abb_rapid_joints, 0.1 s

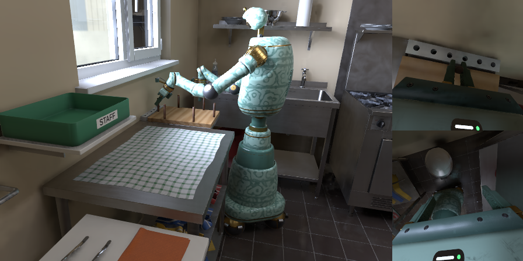R joints 29 -13 14 95 95 155 98, 465 -242 900, 0 0 -100, 0 -100 0, 110. L joints 49 21 -39 75 48 -84 55, 655 213 950, 58 0 -81, 1 -100 1, 13. Torso joints 396. Base. Camera -39 1885 1413, 23 -91 -34, -97 -26 3
T_ROB_R: MoveAbsJ [29.1,-13.3,13.6,94.8,94.6,154.8,98.2], vmax, fine, tool0;
T_ROB_R: g_MoveTo 110.0;
T_ROB_L: MoveAbsJ [49.4,21.1,-39.2,75.5,47.8,-84.0,55.5], vmax, fine, tool0;
T_ROB_L: g_MoveTo 12.8;
Set_torso [395.9];
Set_base [0.0,0.0,0.0];

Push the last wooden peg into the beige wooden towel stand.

T_ROB_R: MoveAbsJ [29.1,-13.3,13.6,94.8,94.7,154.8,98.2], vmax, fine, tool0;
T_ROB_L: MoveAbsJ [49.4,21.1,-39.2,75.2,47.8,-83.8,55.3], vmax, fine, tool0;
T_ROB_L: g_MoveTo 39.8;
Set_base [0.2,0.0,0.0];
